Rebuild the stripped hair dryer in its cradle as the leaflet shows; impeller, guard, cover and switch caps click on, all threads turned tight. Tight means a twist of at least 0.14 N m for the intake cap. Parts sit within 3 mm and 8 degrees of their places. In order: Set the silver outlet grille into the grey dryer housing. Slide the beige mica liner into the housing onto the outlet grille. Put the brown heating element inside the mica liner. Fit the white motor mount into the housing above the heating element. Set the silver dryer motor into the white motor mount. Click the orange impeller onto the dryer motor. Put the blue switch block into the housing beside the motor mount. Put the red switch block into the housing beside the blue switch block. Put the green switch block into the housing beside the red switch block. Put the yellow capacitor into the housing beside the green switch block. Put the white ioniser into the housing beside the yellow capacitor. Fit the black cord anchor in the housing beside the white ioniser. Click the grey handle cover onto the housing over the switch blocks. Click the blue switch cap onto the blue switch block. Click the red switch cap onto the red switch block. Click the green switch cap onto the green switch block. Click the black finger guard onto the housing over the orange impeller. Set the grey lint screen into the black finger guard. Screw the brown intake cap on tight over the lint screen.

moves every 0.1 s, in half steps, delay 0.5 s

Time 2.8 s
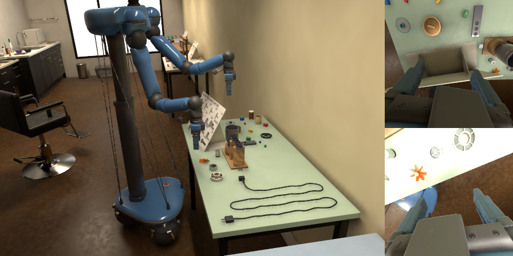C524 R498680602500600500492500400094e441635657 L552643711500600500492500400094e487608750

hold
R478498500500506500500
R446498500500514500500
R414498500500526500500 L498498501
R392498498500538500500
R381496498500548500500
R379496498500554500500
R379498498501556502500
R381498498501556502500
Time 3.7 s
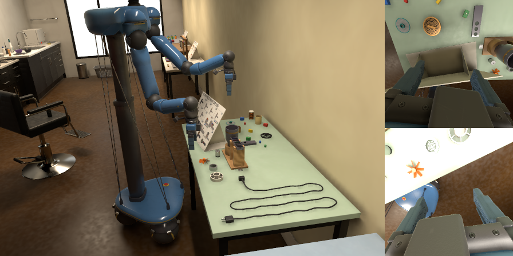C524 R487680602500600500481500402094e434637660 L553643710500600500492500400094e487608750

R381498498501554502500
R379498498499550503500
R389498497499540503500
R407498498501530502500
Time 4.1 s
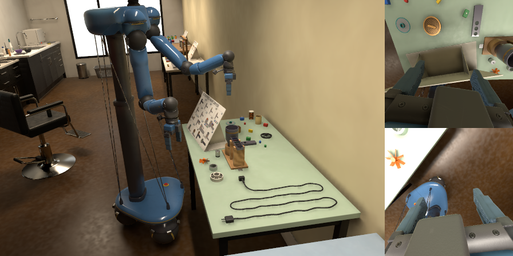C524 R460679601501600500444501417094e423639670 L552643711500600500492500400094e487608750

R439500498501518502500
R476500499
hold
hold
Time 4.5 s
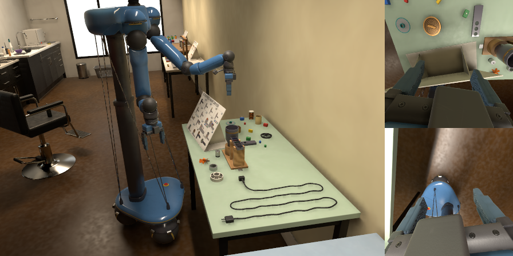C524 R435679601501600500418500442094e419640677 L552643711500600500492500400094e487608750

R500500500
B502498498
B506491494
B512482488
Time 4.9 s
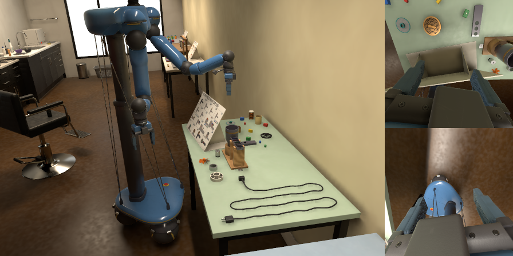C524 R427679601500600500414500449094e419640678 L552643711500600500492500400094e487608750

B518474481
B523467476
B527460472
B529456468
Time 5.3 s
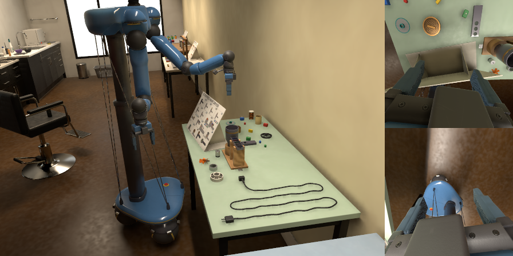C524 R426678600500600500414500450094e419640677 L553643710500600500492500400094e487608749

B531453465
B532451465
B533451465
B532452465
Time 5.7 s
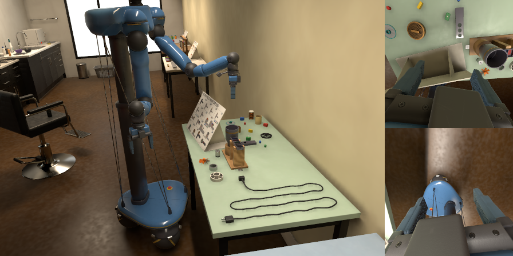C524 R426678586500600500411500455094e423640665 L558643687500600500485500401094e494608733

B529456468
B526460471
B523466475
B518474481
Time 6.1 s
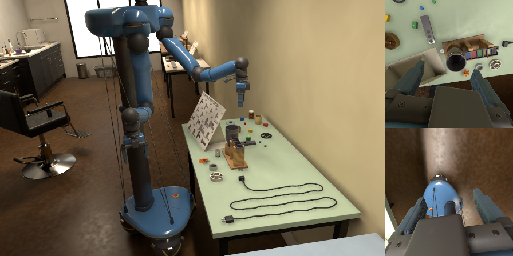C524 R421679558500600500406500466094e428640635 L565643643500600500474500404094e508608693

B512482487
B507491493
hold
hold
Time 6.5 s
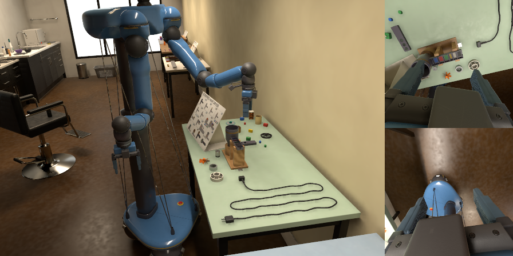C524 R415679537500600501403500475094e429640614 L567643608500600501465500406094e514608665

hold
hold
hold
hold
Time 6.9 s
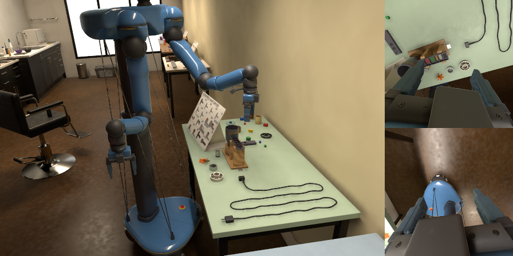C524 R413679532500600501403500477094e429640608 L566643599500600501463501407094e515608657

L478530502500506500460
L455564508500512500460
L440584512500520500460
L433592513500524500500
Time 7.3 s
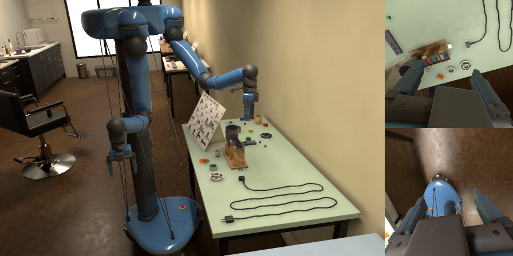C524 R413678533500600500403500477094e429640609 L566643601500600500463500407094e516608657

L429598511500528500460
L431598510500532500460
L429598508500534500460
L429598508500534500460
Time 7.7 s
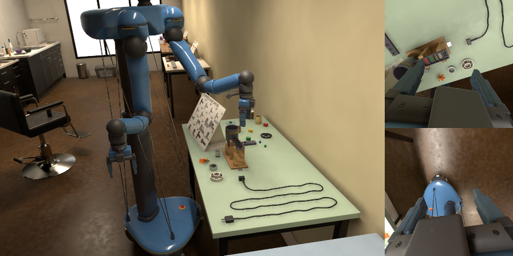C524 R414679533500600500403500477094e429640609 L560652601500600500457500410091e512613659

L429598511500534500500
L429596514498534501500
L429596511498530501500
L435596509500526500500
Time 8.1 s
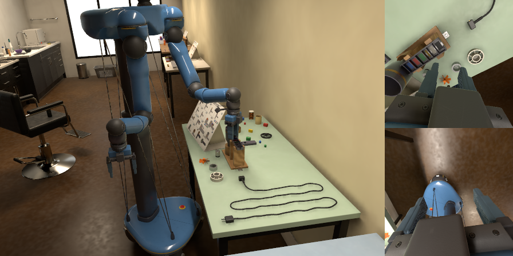C524 R413679533500600500403500477094e429640609 L542677603500600501435501424026e497626669

L451588506500520500500
L470574504498514501500
L486542501
L496512501499502498500
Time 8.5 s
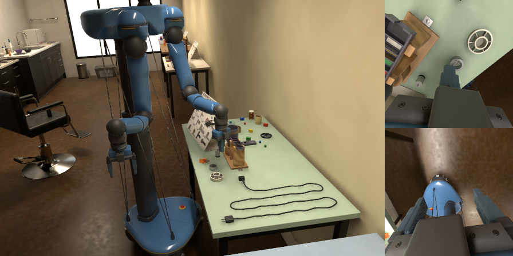C524 R413679533500600500403500477094e429640609 L527699606500600501418500443000e488631675

hold
hold
hold
hold
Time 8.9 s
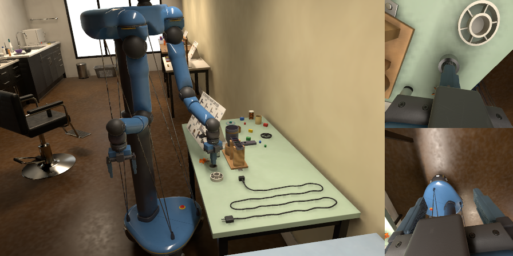C524 R413679533500600500403500477094e429640609 L519715607500600501412500453000e486632675

L503506500
L503512500
L501514502
L498514501500500500510
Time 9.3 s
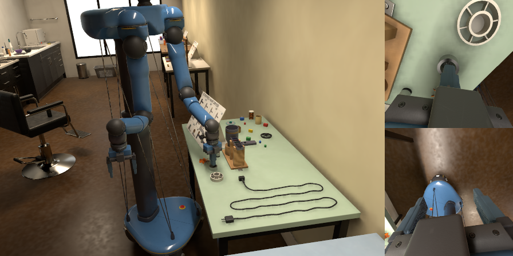C524 R413679533500600500403500477094e429640609 L519715607500600500412500453000e485632676

L500510500500500500508
L500502500
hold
hold
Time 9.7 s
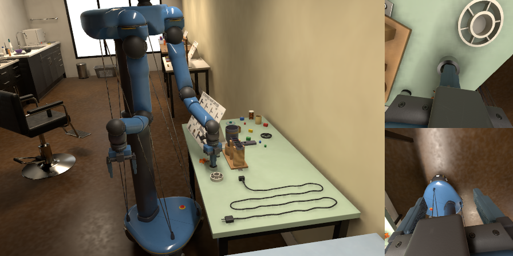C524 R414679533500600500403500477094e429640609 L519717607500600500412500453000e486632675

hold
L500494500
L500470500
L500450500
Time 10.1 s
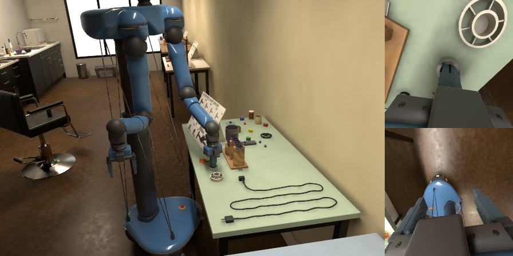C524 R413679533500600500403500477094e429640609 L519718607500600500412500453003e486631674

L500464500
L500488500
L500498500
hold
L501494502498498501500
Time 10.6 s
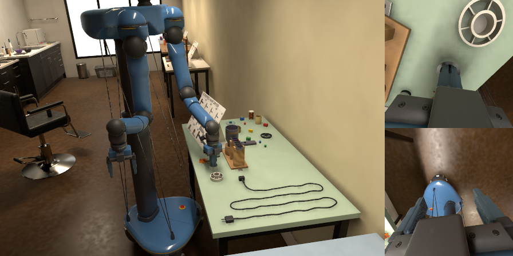C524 R414679533500600500403500477094e429640609 L519715607500600500412500453003e486632675

L506466508497494500500
L515436519496490498500
L526414533495484497500
L536400545493476498500
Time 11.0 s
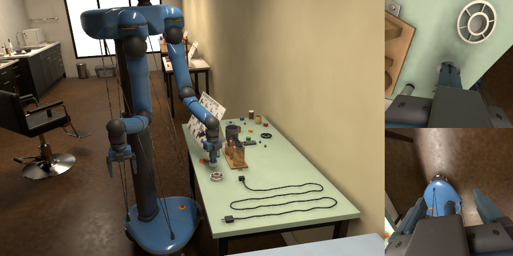C524 R413679533500600500403500477094e429640609 L519711607500600500412500453003e485633677

L543398553493472498500
L547404558495470497500
L553410562495470494500
L558418569495470494500
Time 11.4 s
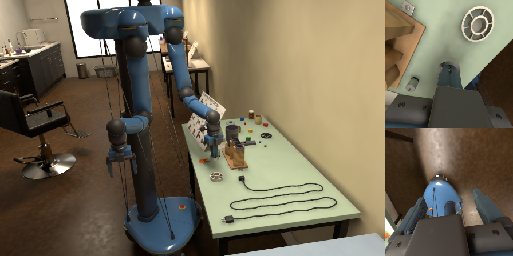C524 R413679533500600500403500477094e429640609 L523698611502600497416500446003e484635683

L563438581497470497500
L568460587500474500500
L562490583504480502500
L548514569507486505500
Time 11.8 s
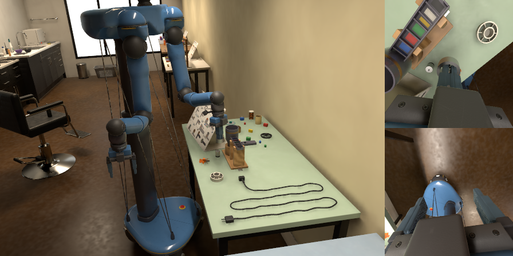C524 R413679533500600500403500477094e429640609 L533676623506599492429499429003e483637690

L527514540507492505500
hold
L500500500
hold
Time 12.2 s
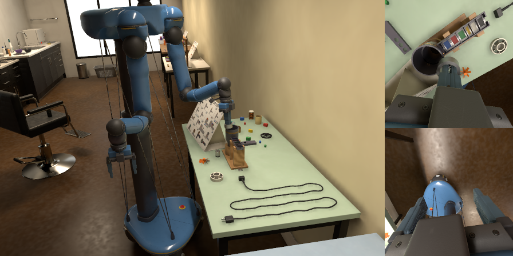C524 R413679533500600500403500477094e429640609 L545667639509599491443498418003e485637694

hold
hold
L500524503503500503500
L501550504505500506500
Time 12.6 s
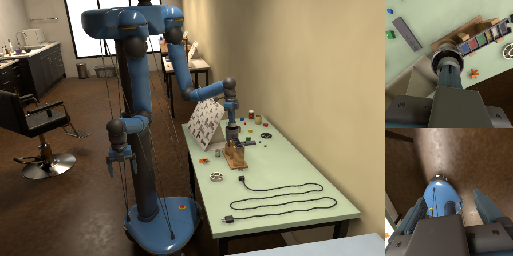C524 R414679533500600500403500477094e429640609 L550669646506600495447499415003e487637695

L501564504505500506500
L501568502503500507500
L500570500502500506500
L500564500503500503500
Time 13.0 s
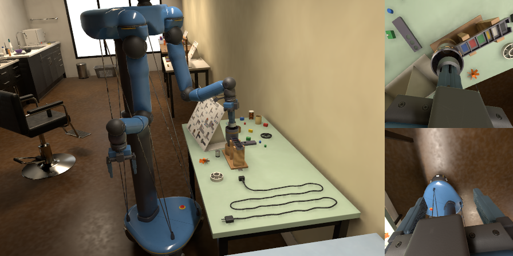C524 R413679533500600500403500477094e429640609 L550670646506600495447499415003e487637695

L498546501
L500528500
L499518498
L499516498
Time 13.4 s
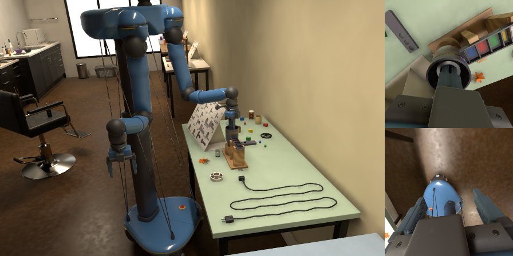C524 R413679533500600500403500477094e429640609 L550686647500600499447499415003e487637695

L498516501
L500514500
L500508500
hold
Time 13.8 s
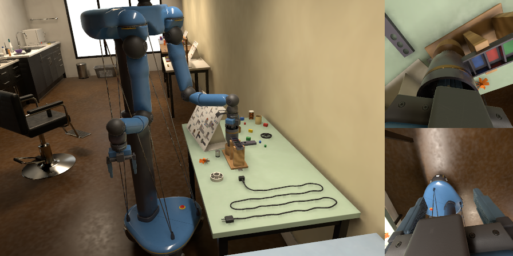C524 R414679533500600500403500477094e429640609 L550694647499600500447500415003e487637695

hold
L500498500500500500495
hold
hold
